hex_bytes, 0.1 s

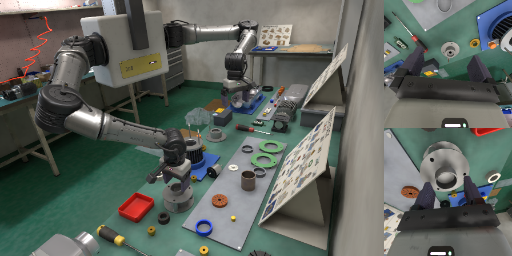R -100 553 685, -5 99 13, -84 -11 54, 62. L 161 405 1036, 0 100 0, -93 0 -37, 94. Base. Camera 637, -4 45 89, 100 8 0

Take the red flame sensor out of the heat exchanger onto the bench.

72489D7E482F76180F566800800800800800800000800800800
